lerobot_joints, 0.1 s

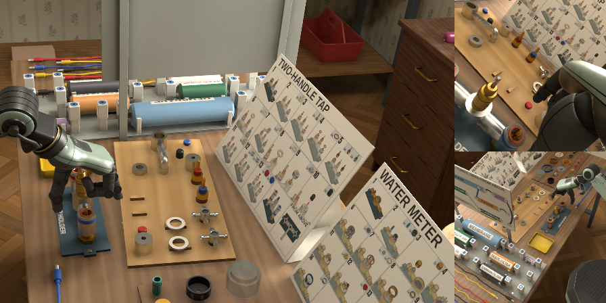R joints 0 -10 123 14 -79 -23, 476 66 112, 0 -1 -100, 91 41 -1, 68, tips 23 -1 149, 19 119 150, 8 53 89, -13 49 79. Torso joints 757. Base. Camera 620 -978 929, 10 83 -55, 99 -6 9
{"j1.pos": 0.1, "j2.pos": -10.4, "j3.pos": 123.4, "j4.pos": 14.2, "j5.pos": -79.0, "j6.pos": -22.7, "grip.pos": 59, "thumb_x.pos": 22.7, "thumb_y.pos": -1.0, "thumb_z.pos": 148.8, "index_x.pos": 19.0, "index_y.pos": 119.3, "index_z.pos": 149.7, "middle_x.pos": 8.4, "middle_y.pos": 52.8, "middle_z.pos": 89.1, "ring_x.pos": -13.4, "ring_y.pos": 48.7, "ring_z.pos": 79.5, "t1.pos": 756.9, "forward.pos": 0.0, "left.pos": 0.0, "turn_left.pos": 0.0}

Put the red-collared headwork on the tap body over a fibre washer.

{"j1.pos": 0.1, "j2.pos": -10.4, "j3.pos": 123.4, "j4.pos": 14.2, "j5.pos": -79.0, "j6.pos": -22.7, "grip.pos": 70, "thumb_x.pos": 20.0, "thumb_y.pos": -12.4, "thumb_z.pos": 147.8, "index_x.pos": 19.8, "index_y.pos": 124.8, "index_z.pos": 148.9, "middle_x.pos": 8.4, "middle_y.pos": 52.8, "middle_z.pos": 89.2, "ring_x.pos": -13.3, "ring_y.pos": 48.7, "ring_z.pos": 79.6, "t1.pos": 756.9, "forward.pos": -0.2, "left.pos": 0.0, "turn_left.pos": 0.0}
